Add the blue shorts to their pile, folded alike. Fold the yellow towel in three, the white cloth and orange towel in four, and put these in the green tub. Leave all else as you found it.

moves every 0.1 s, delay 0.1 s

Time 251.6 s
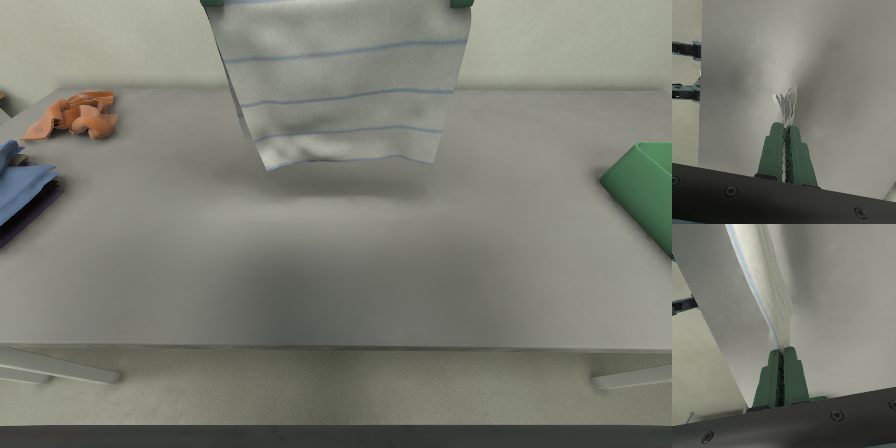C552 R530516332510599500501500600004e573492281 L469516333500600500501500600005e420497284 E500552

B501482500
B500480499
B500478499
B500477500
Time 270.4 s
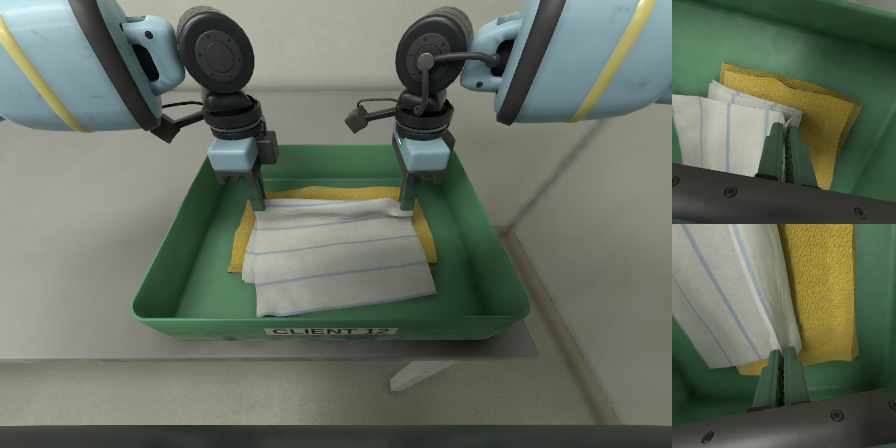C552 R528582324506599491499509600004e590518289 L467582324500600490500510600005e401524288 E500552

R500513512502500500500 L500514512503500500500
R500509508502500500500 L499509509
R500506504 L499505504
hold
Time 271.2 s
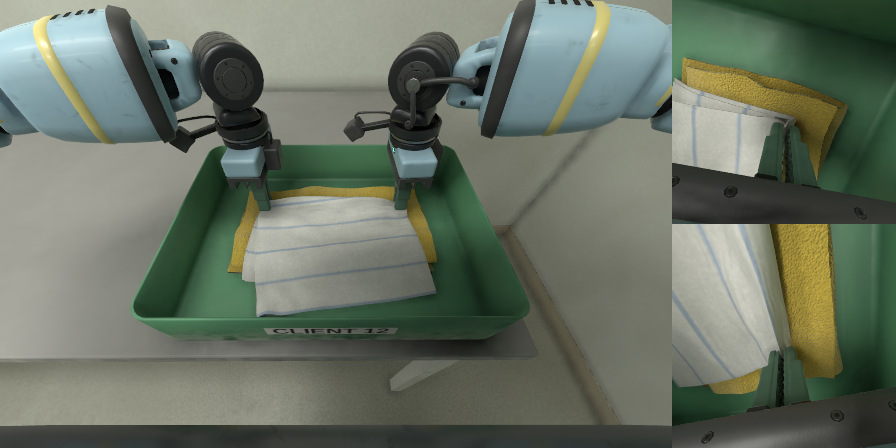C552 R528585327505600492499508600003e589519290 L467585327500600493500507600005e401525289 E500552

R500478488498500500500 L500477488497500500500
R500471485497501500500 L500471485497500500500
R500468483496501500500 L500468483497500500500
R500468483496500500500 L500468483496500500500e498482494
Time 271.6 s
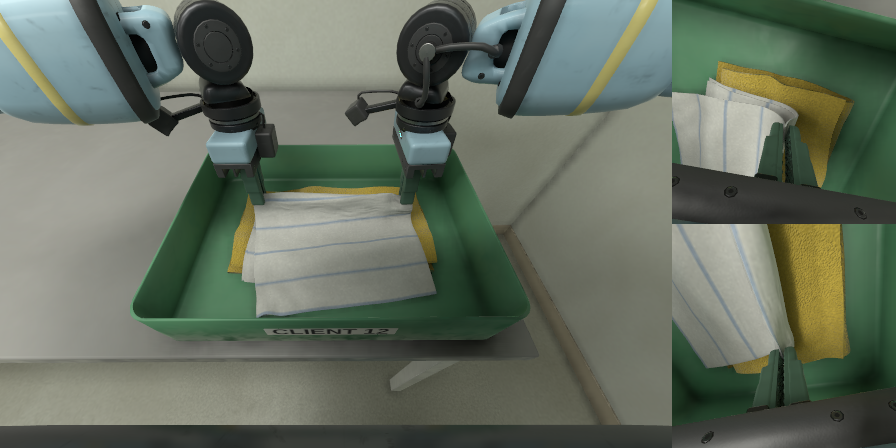C552 R528574321505599489500511599003e591514287 L467574321500599489500511599005e400520287 E500552

R500469484496500500500 L500469484496500500500
R501469484496500499500e501483493 L500469484496500500500
R501468483496500499500e501482492 L500469483496500500500
R500468482496500500500 L500468482496500500500
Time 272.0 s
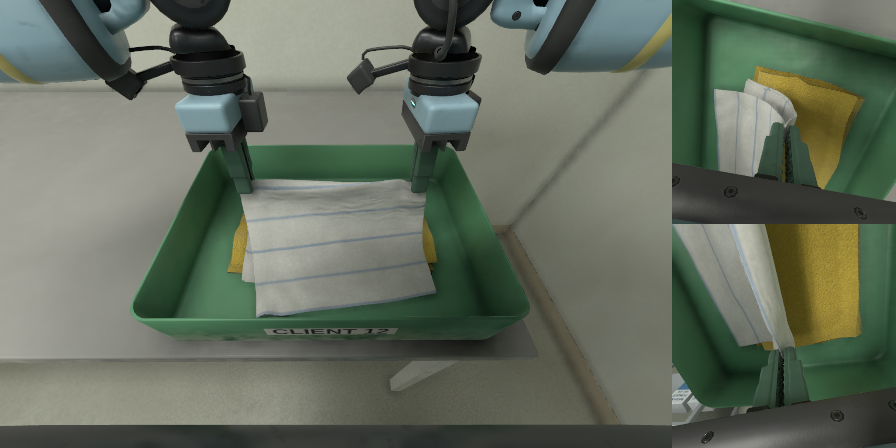C552 R528560314506598483500517599003e591508284 L467561314500599484500516599005e399513284 E500552

R500469483496500500500 L500469483496500500500
R500468485496500500500 L500468484496500500500
R500468487496500500500 L500468486496500500500
R500468488497500500500 L500468489497500501500
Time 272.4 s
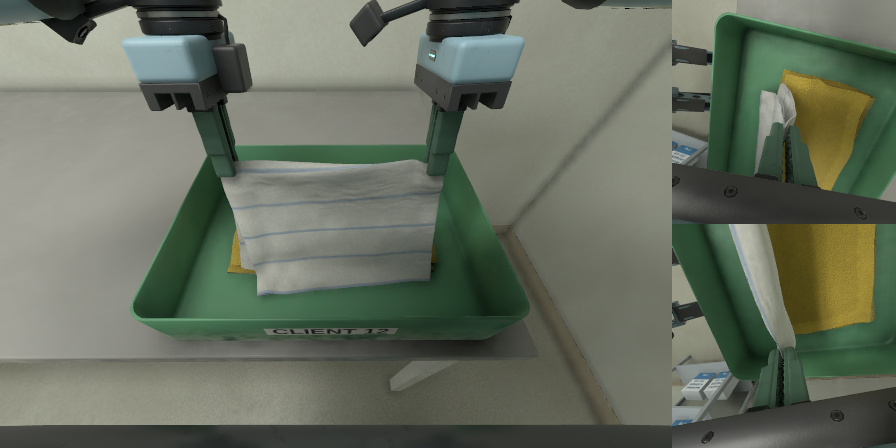C552 R528545307505597477500523597003e592502282 L467545307500597478499522597005e400508283 E500552

R500468491497500500500e495485493 L500467492497500500500e506483495
R500467493 L500466493
R500466495498500499500 L500466494498501500500
R500466496498500499500 L500466495
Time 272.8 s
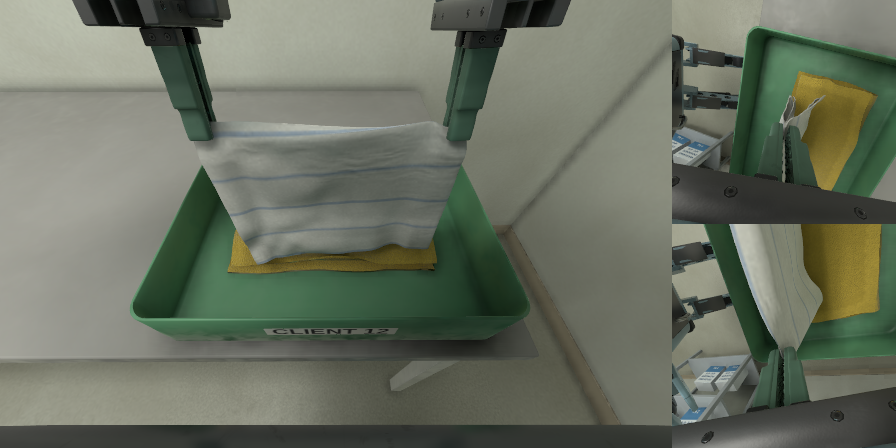C552 R528532304505597475500525597003e589496279 L467532304500597475500525597005e402501281 E500552

R500466497 L500465497498500500500
R501466497499500500500e490482491 L500466497e511479491
R500473498499500500500e490479488 L500473498499500500500e510475488
R500481498499500500500e492481488 L500481498e507479488
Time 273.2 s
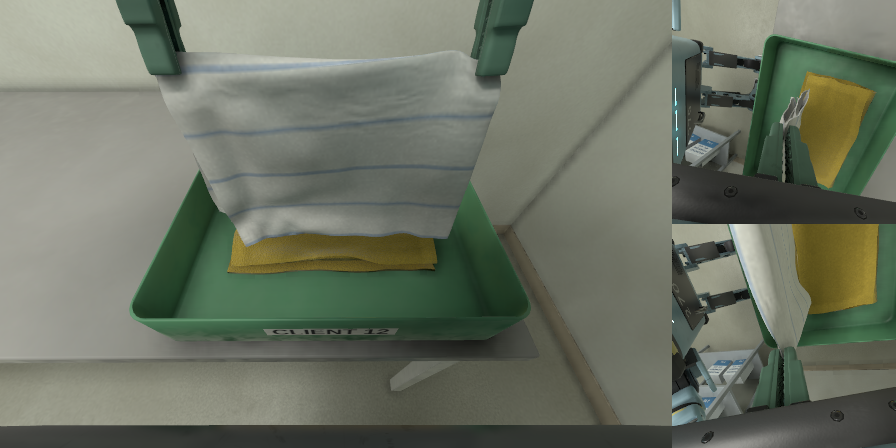C552 R528518303505596473500527596003e585489276 L467518303500596473500527596005e406493277 E500552

R500490500e495489493 L500491500e504489493
L500498501
L500500501
hold
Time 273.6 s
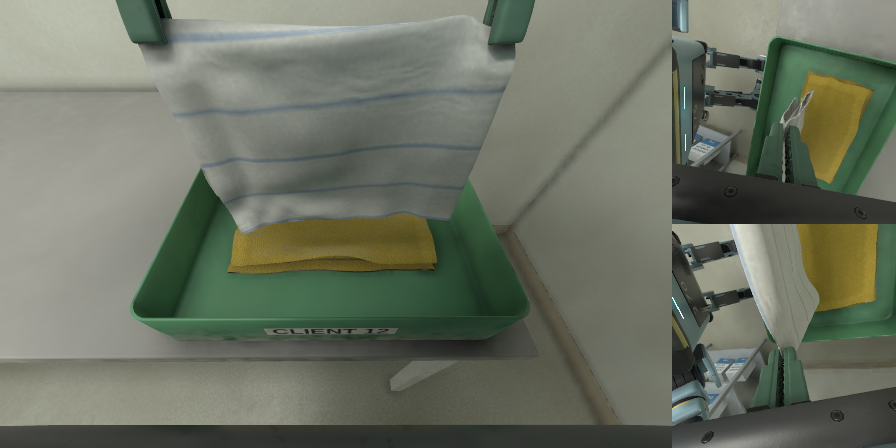C552 R528516303505596473500528596003e583486274 L467516303500596473500527596005e408490275 E500552

hold
hold
hold
B500501500
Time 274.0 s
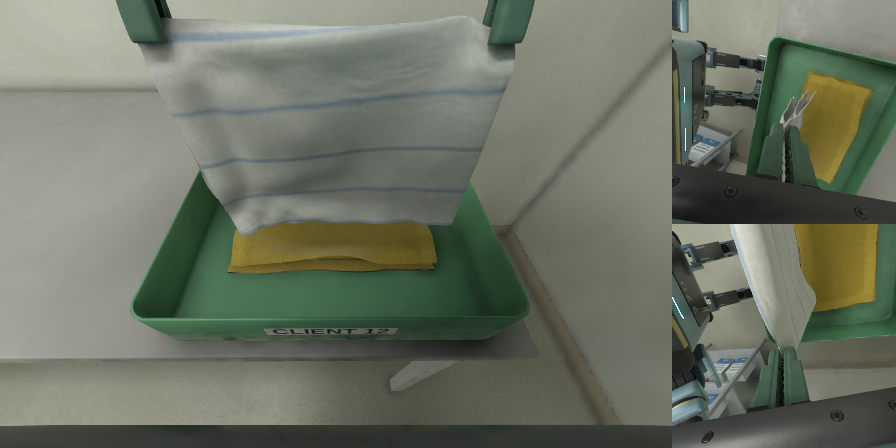C552 R528516303505596473500527596003e583486274 L467516303500596473500527596005e408490275 E500552

B500503500
B500506500
B500509500
B500511500
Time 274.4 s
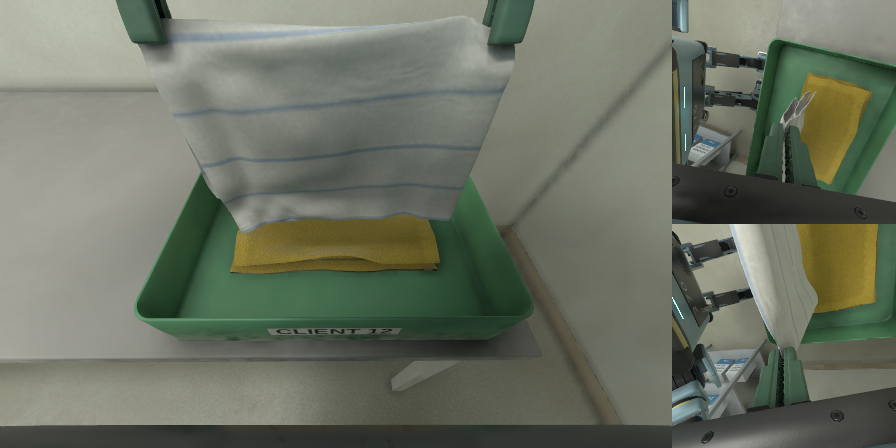C552 R528516303505596473500527596003e583486274 L467516303500596473500527596005e407490275 E500552

B500513500
B500516500
B500518500
B500520500
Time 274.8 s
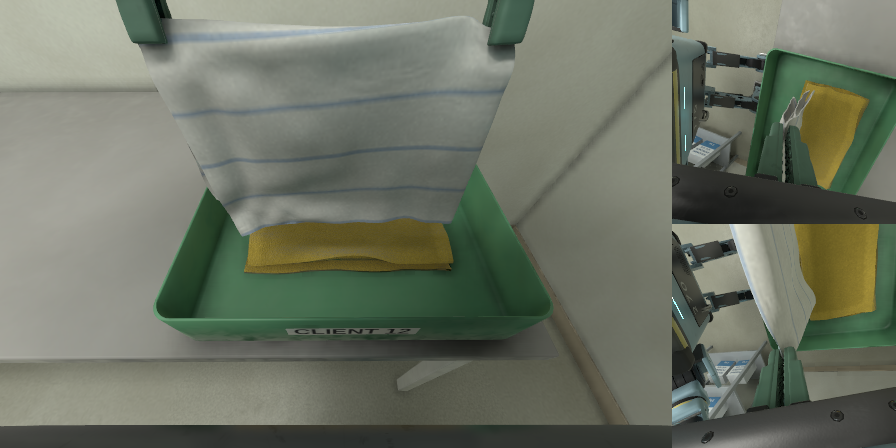C552 R528516303505596473500527596003e583486274 L467516303500596473500527596005e407490275 E500552

B500523501
B500525501
B500526500
B500528500
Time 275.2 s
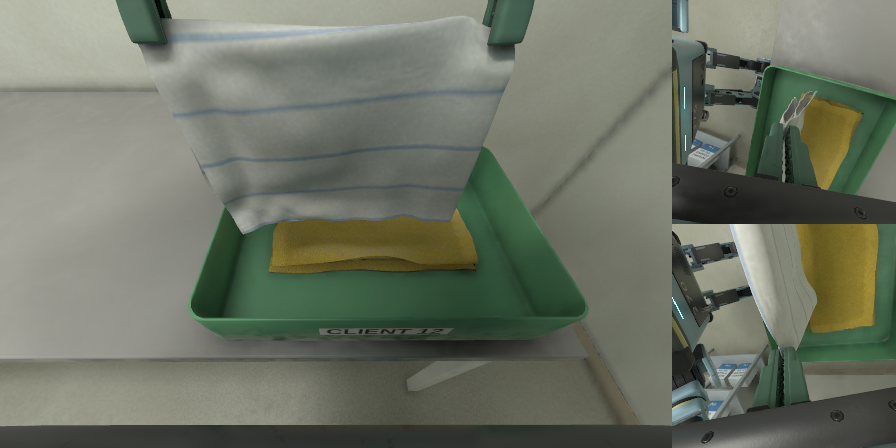C552 R528516303505596473500527596003e585486274 L467516303500596473500527596005e409490275 E500552

B500530500
B500532500
B501534500
B501535501
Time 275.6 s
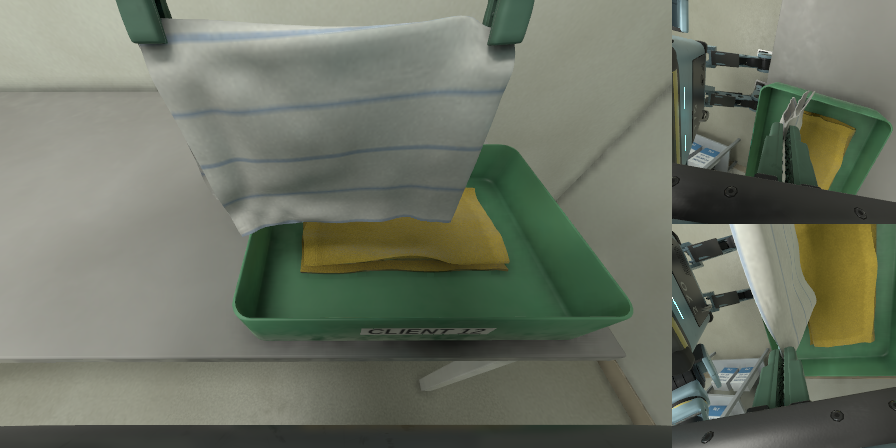C552 R528516303505596473500527596003e585486274 L467516303500596473500527596005e409490275 E500552

B500536501
B500537500
B500539500
B500539500
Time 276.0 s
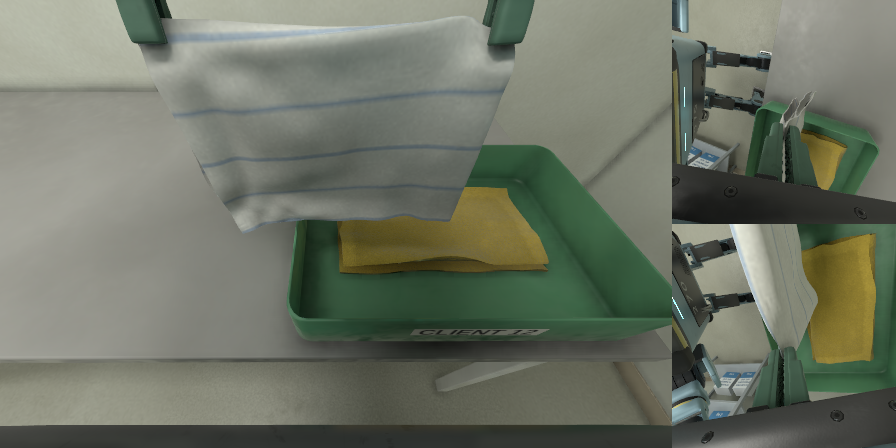C552 R528516303505596473500527596003e585486274 L467516303500596473500527596005e410490275 E500552

B500539501
B500540501
B500541500
B500541500
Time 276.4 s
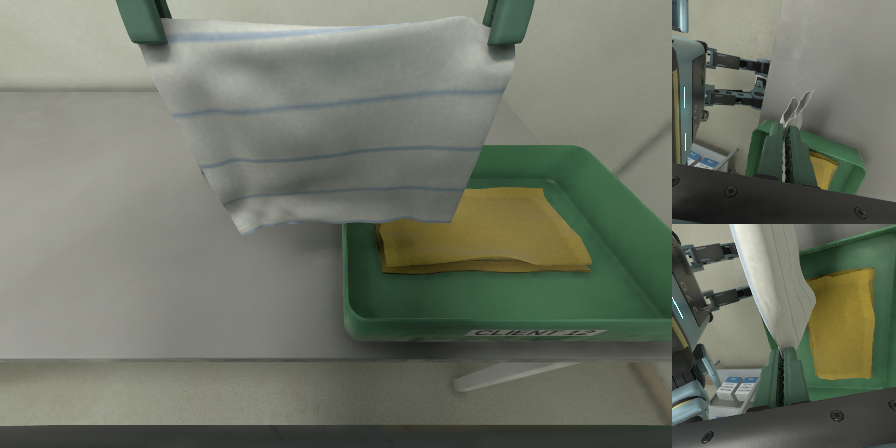C552 R528516303505596473500527596003e583486274 L467516303500596473500527596005e407490275 E500552

B500541500
B500541501
B500540501
B501540500
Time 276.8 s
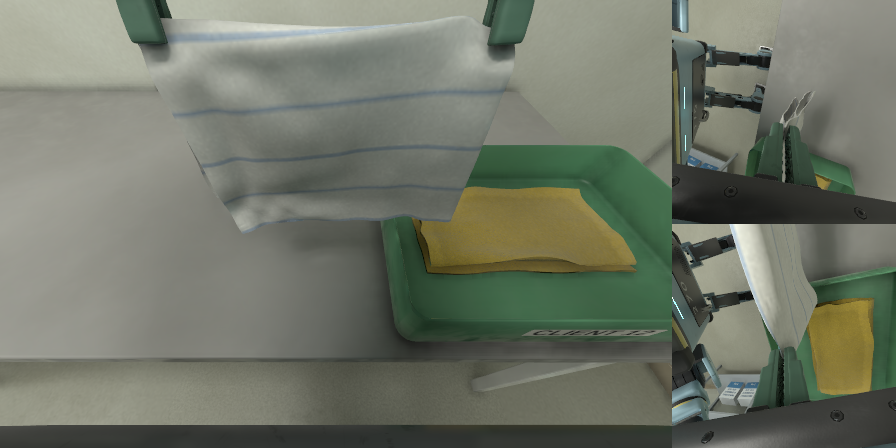C552 R528516303505596473500527596003e583486274 L467516303500596473500527596005e408490275 E500552

B501539500
B500538500
B500538501
B500536500
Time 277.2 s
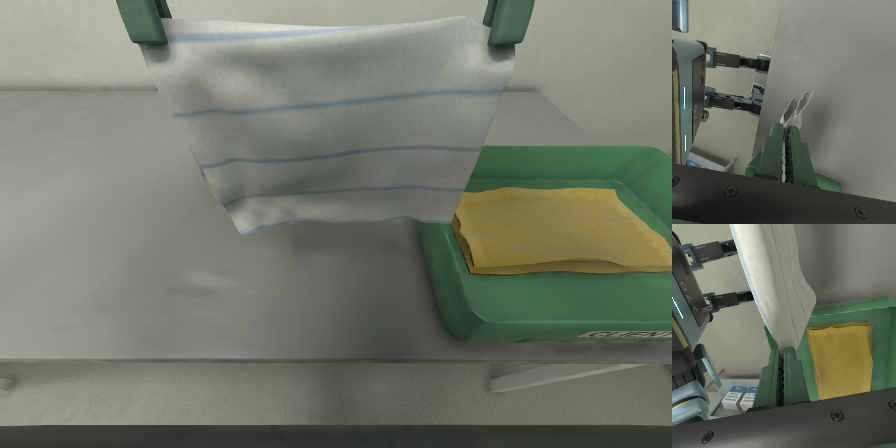C552 R528516303505596473500527596003e583486274 L467516303500596473500527596005e407490275 E500552

B500535500
B500534500
B500532501
B500530501
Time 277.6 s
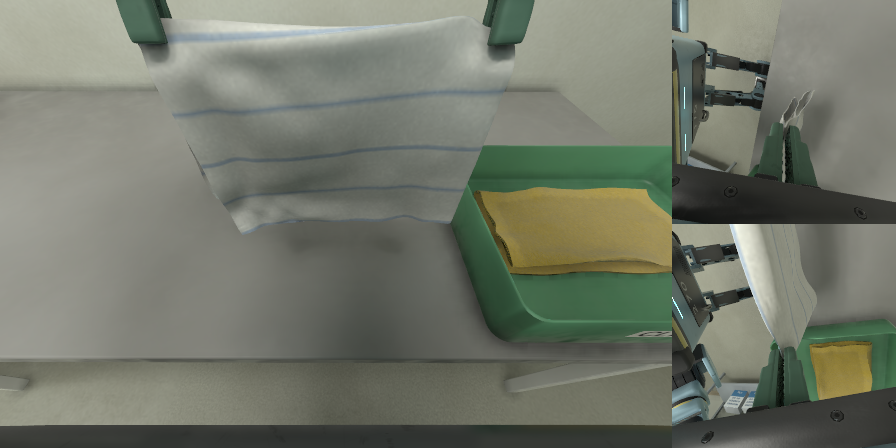C552 R528516303505596473500527596003e584486274 L467516303500596473500527596005e408490275 E500552

B500529500
B500527500
B500525500
B500523500
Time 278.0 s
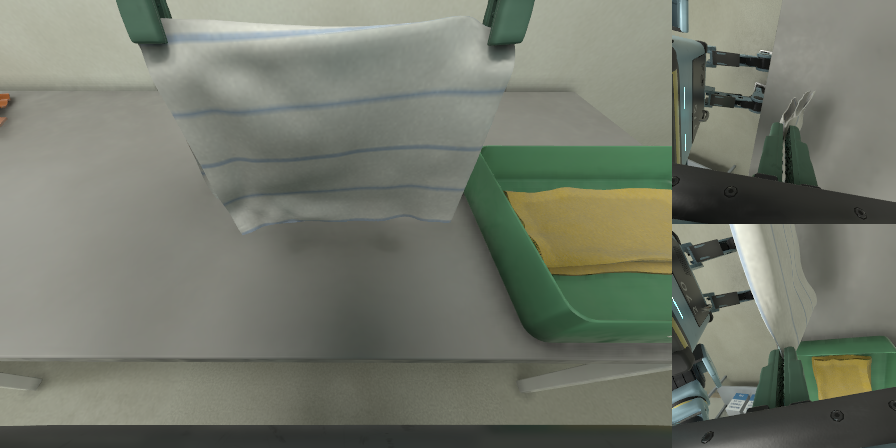C552 R528516303506596473500527596003e584486274 L467516303500596473500527596005e408490275 E500552

B500521500
B500519500
B500516500
B500514500
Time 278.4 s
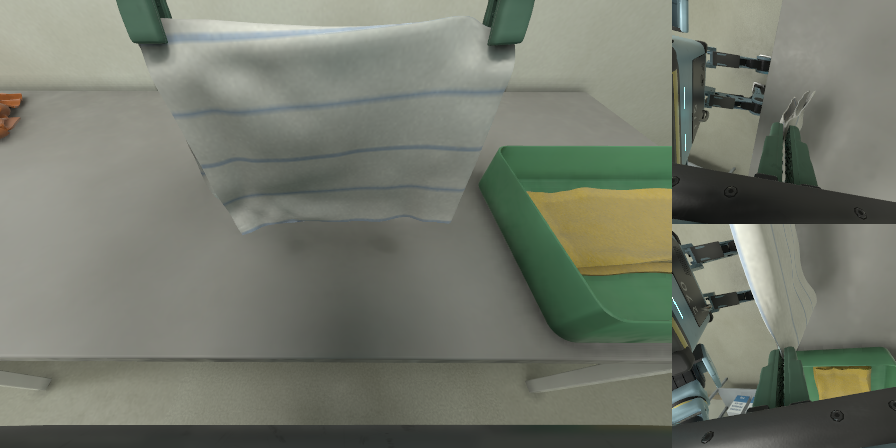C552 R528516303506596473500527596003e584486274 L467516303500596473500527596005e408490275 E500552

B500511501
B500509501
B500507500
hold
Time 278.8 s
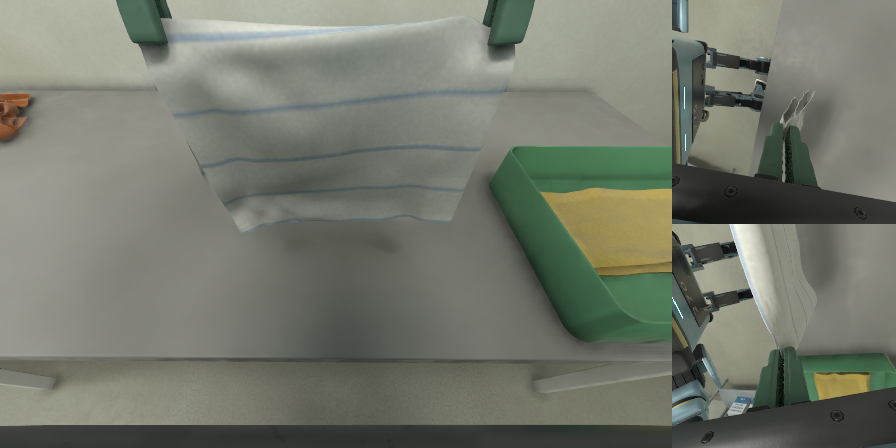C552 R528516303505596473500527596003e583486274 L467516303500596473500527596005e408490275 E500552

hold
hold
R500506499 L500506499
R498513497 L498513498
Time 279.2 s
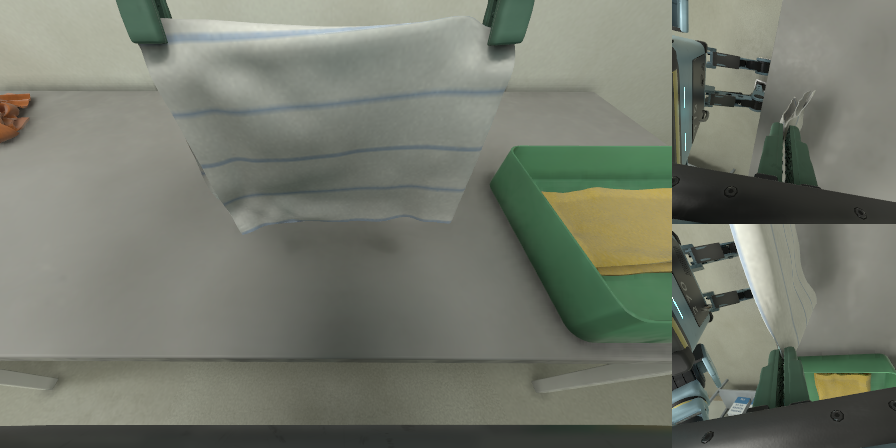C552 R528517303505596473500527596003e583487274 L467517303500596473500527596005e407491275 E500552

R497520496 L497520497
R497525495 L497524496
R497527495 L497527495e487509500
R497527495 L497527495e488509500
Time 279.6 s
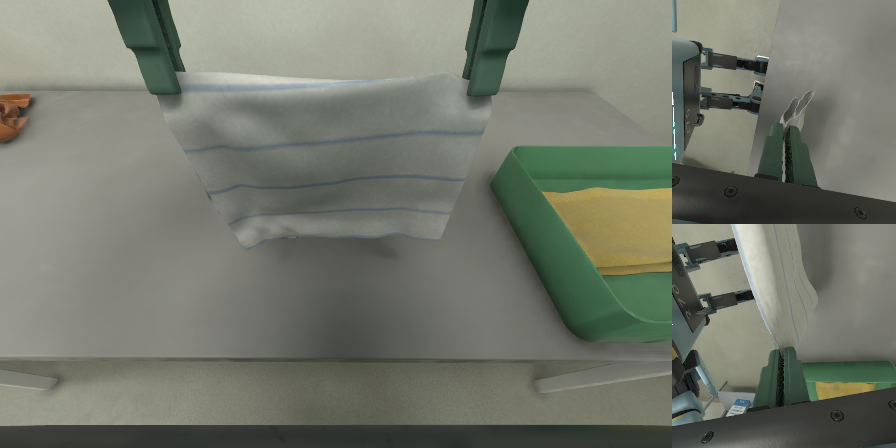C552 R527527301506596473500527596003e587490275 L466527301500596473500527596005e402495276 E500552

R497527495500501500500 L496527495499501500500e489510501
R497526495 L497526496
R498520496 L497520497
R498514497e503502500 L498514498
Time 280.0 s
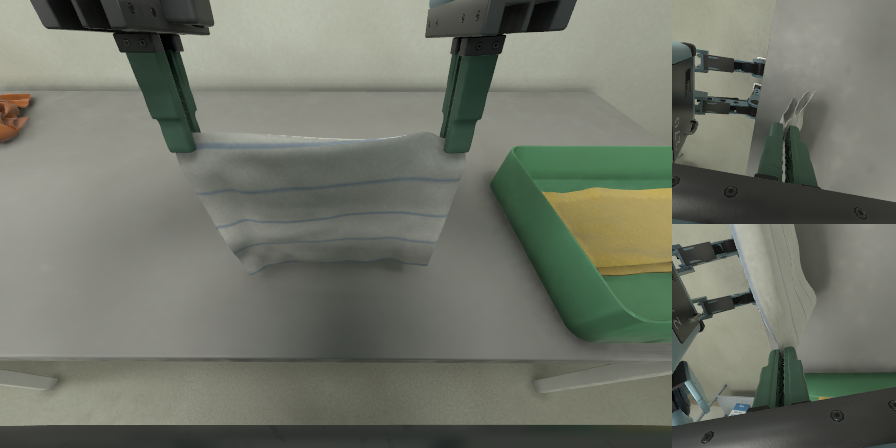C552 R525537299506596473501527596003e589493277 L465537299500596472501528596005e398499277 E500552

R499507498 L499507498
hold
R500500500
hold
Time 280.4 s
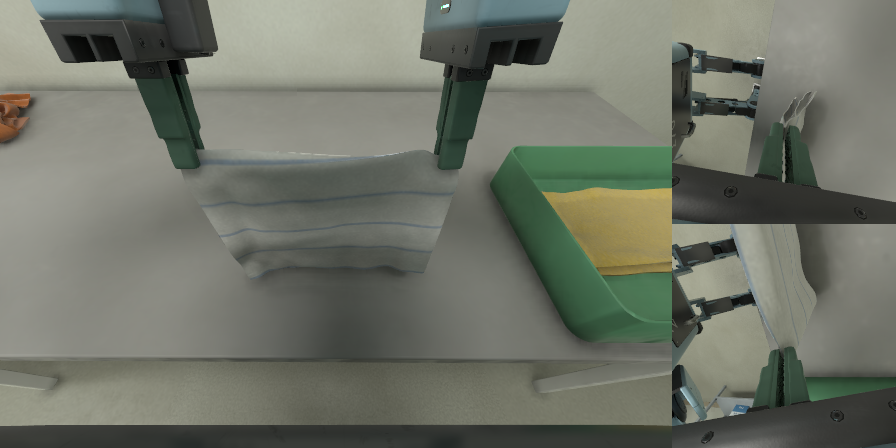C552 R525539299505596473501527596003e590493277 L464539299500596472501528596005e397500277 E500552

hold
hold
hold
R500501501 L500501501
R500506503 L500505504501500500500
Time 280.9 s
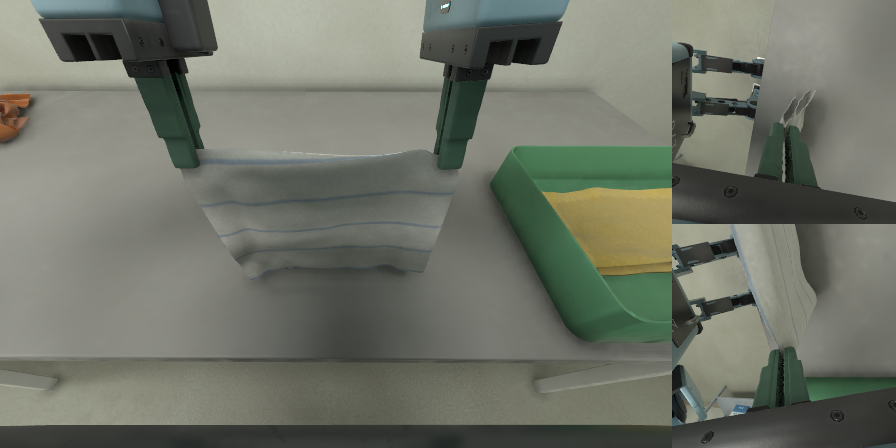C552 R525539299505596473501527596003e589493277 L464539299500596472501528596005e397500277 E500552

R500511507501500500500 L500511507
R500515512502500500500 L500516511501500500500
R500517516502500500500 L500518515502500500500
R500516520502500500500 L500516520503500500500e504505505
